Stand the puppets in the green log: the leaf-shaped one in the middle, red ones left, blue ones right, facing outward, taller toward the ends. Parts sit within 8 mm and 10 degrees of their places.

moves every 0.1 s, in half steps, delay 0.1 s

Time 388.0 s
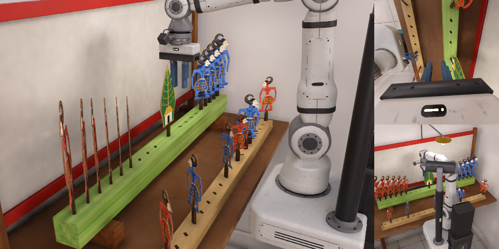C522 R501582535500600499410500544022e590510509

R600526575503540499500
R600526575503540499500
R600526575501540498500
R600528575501540498500
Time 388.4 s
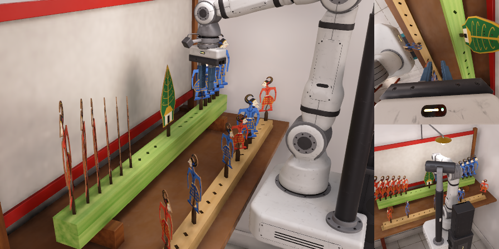C522 R522587550499600500427500568022e601510503

R599528577501540498500
R599526577501540498500
R595526575501540498500
R584522566503536499500
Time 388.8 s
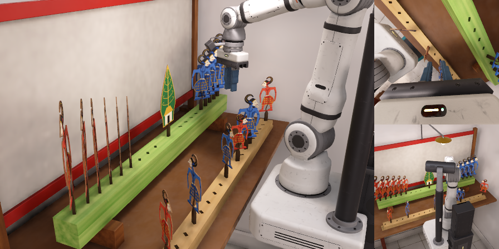C522 R541593564499600499447500585022e603511497

R571518555503528499500
R549512541501520498500
R529508527501512498500
R514504513
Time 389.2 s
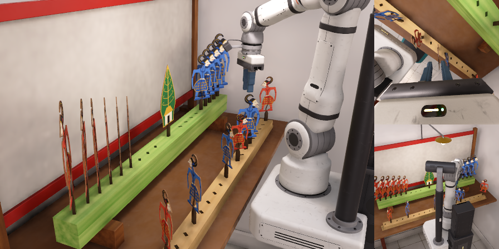C522 R559597577499600499470500595022e599511497

R505500504501502498500
hold
hold
hold
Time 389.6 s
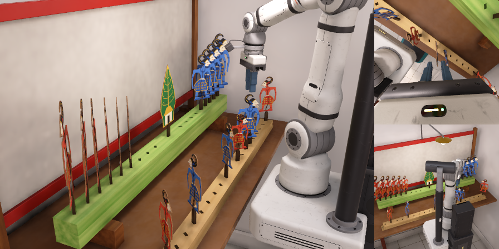C522 R561598578500600500473500596022e598511498

hold
R500528500
R500558500
R500572500
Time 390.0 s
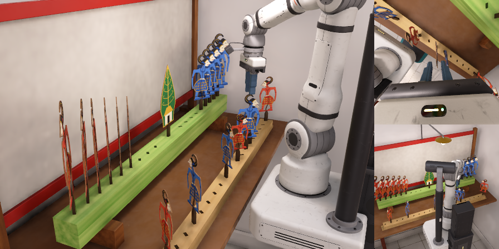C522 R561600578500600500473500596022e598511499

R502564501
R503540499
hold
hold
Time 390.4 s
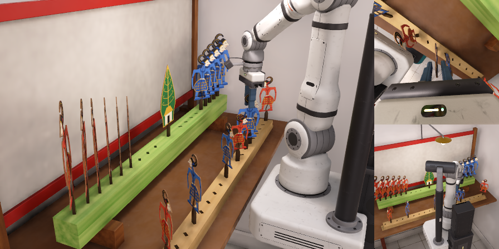C522 R561613578500600500473500596022e595510504

hold
R499500502500500500478
hold
hold
hold
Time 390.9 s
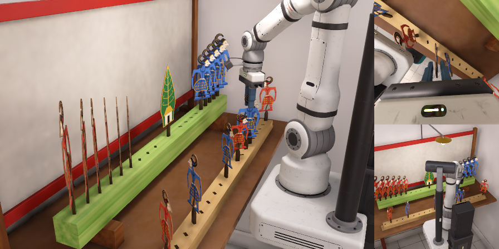C522 R561613579500600500473500596018e595510504

hold
hold
R500496500
R501484498
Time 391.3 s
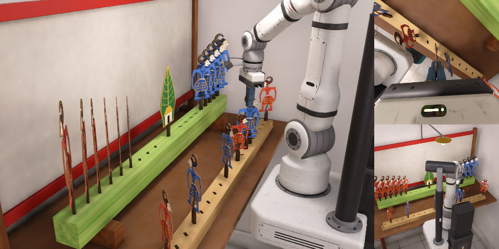C522 R561613579500600500473500596002e595510504

R501466498
R501438498
R496416498500498500500
R472406498500496500500
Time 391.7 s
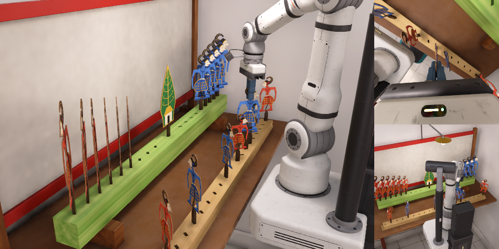C522 R561603578500600500473500596002e597510500

R441406503500494500500
R416420525500492500500
R404436546498488499500
R400454568497486501500
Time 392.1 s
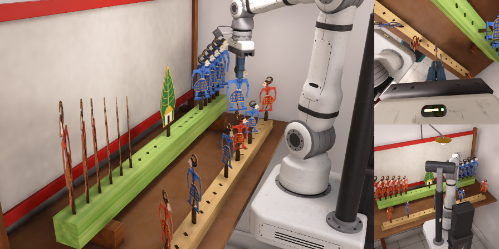C522 R551586580500600501469499595002e598510501

R401466584499484502500
R406476593501482503500
R409484596502482501500
R420500595502484501500
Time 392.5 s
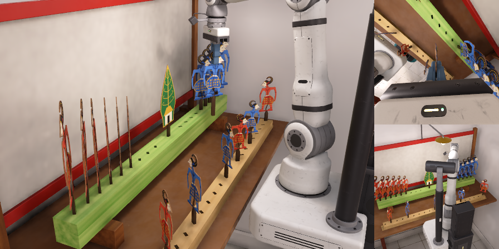C522 R530578596500600500458500591002e584511521

R435514587502486501500
R459516565502490501500
R479512541
R493506519499498502500
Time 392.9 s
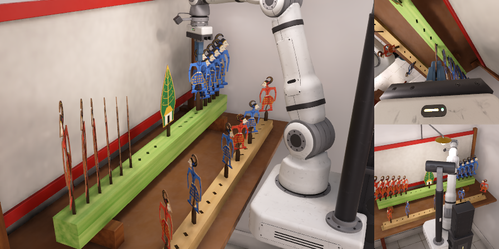C522 R516579614501600500449500586002e571517538

hold
R502500501500500500500
hold
hold
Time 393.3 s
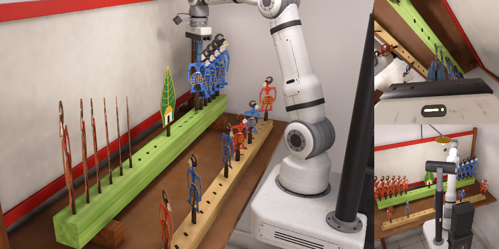C522 R515580616500600500448500586002e570518541

R500500496
R498502490
R499502488
R500502491
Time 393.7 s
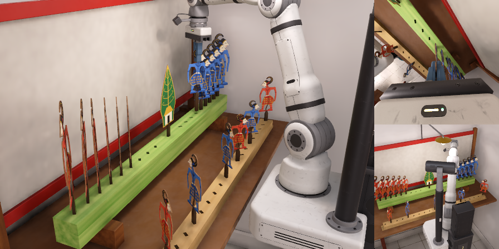C522 R515581615500600500448500586002e570518540

R499504493
R500508496
R501510498
R500510500
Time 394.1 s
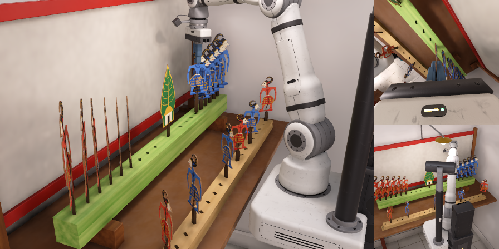C522 R515582614500600500448500586002e570518539

R500510500
R500512500
R502512501
R500512500
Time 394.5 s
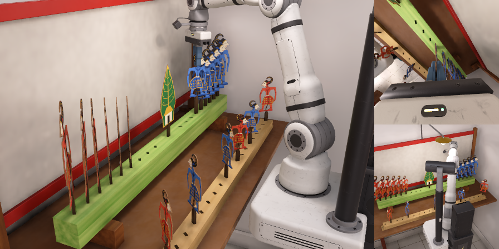C522 R515584614500600500448500586002e570518539

R500512500
R500512500
R502510501
R502510501
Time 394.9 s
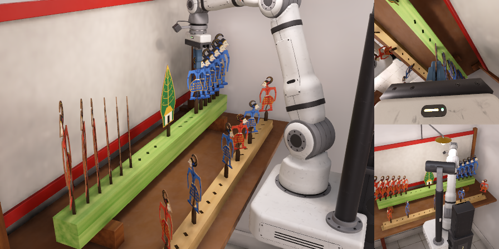C522 R515587614500600500448500586002e570518539

R502512501
R500512500
R500510500
R500510500
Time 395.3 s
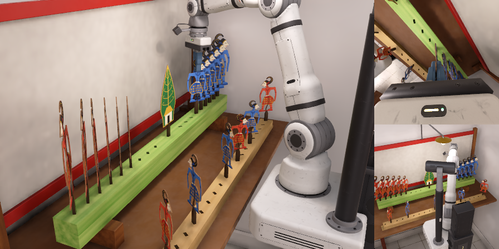C522 R515589614500600500448500586002e570518540

hold
hold
R502500501
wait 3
R500500500501500498520
